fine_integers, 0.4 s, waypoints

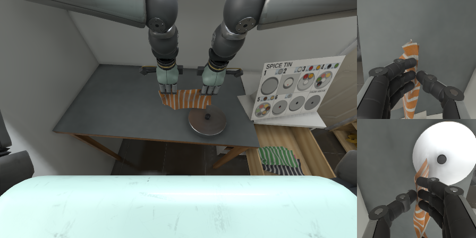R 507 -123 1002, 27 0 -96, -96 1 -27, 0, tips 0 -8 144, 23 9 147, 0 9 146, -23 9 147. L 515 37 1001, 25 1 -97, 97 -1 25, 0, tips 0 8 144, 23 -9 146, 0 -8 145, -23 -10 146. Base. Head 0 58. Camera 123 -3 1374, 53 0 -85, 0 -100 0
50729,-12342,100220,-20610,20865,-2797,0,0,-812,14365,2303,918,14670,0,930,14583,-2303,938,14655,51506,3692,100081,21018,20795,2787,0,0,850,14411,2303,-909,14626,0,-847,14541,-2303,-963,14631,0,0,0,1,10120

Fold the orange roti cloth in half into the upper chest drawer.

50751,-12272,100224,-20684,20927,-2745,0,0,-637,14312,2303,906,14673,0,261,14291,-2303,914,14651,51534,3730,100062,21053,20828,2687,0,0,575,14299,2303,-928,14521,0,-297,14278,-2303,-915,14553,-2973,-4468,-228,20,10116
